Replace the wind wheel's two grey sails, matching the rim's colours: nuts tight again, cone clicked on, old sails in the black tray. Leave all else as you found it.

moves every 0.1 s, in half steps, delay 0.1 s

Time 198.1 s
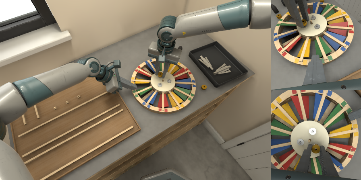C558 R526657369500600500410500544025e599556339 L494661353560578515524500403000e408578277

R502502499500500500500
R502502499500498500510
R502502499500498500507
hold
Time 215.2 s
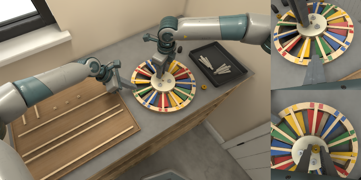C558 R526657369500600500572500569025e606576343 L494661353560579515524500403000e408578277

R502498499500640500500
R502498499500640500500
R502498499500640500500
R502498499500640500500e491488499
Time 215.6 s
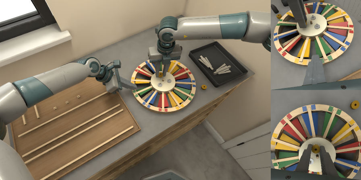C558 R526657369500600500600500502025e606574343 L494661353560578515524500403000e408578277

R502498499500640500500
R502498499500640500500
R502498499500640500500
R502498499500640500500e490484498
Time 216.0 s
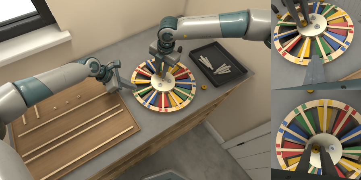C558 R526658369500600500567500426025e605572343 L494661353560578515524500403000e408578277

R502498499500640500500
R502498499500640500500
R502498499500640500500
R502498499500642500500
